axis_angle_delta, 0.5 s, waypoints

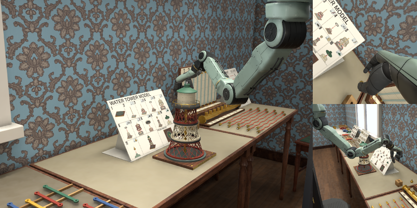R 702 -350 977, 7 -16 -99, 97 23 3, 21, tips 19 28 149, 20 85 150, 8 52 90, -13 48 80. Base. Camera -252 1257 1348, 57 -79 -22, -81 -58 1

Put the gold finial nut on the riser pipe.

position: 0.1 0.1 0.1; rotation: 0.94 -0.32 -0.12 0.3; gripper: 2.2; thumb: 0.0 0.0 0.0; index: -0.1 0.0 0.0; middle: 0.0 0.0 0.1; ring: 0.0 0.0 -0.1
base: 10.5 0.0 0.0
